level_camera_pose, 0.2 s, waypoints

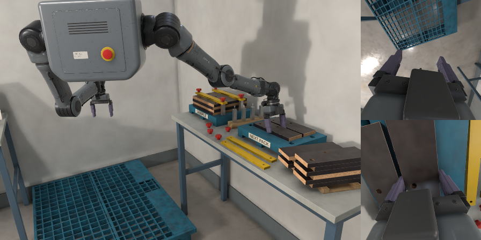R 475 573 1403, 12 97 -23, -89 0 -45, 88. L -486 524 1625, 0 100 0, 100 0 -6, 94. Base. Camera 1501, -2 34 94, 100 5 0
R619643601512597477411500455088 L378631656500600500600500494094 B500500500

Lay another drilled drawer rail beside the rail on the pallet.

R619643601512597477411500455094 L379631656
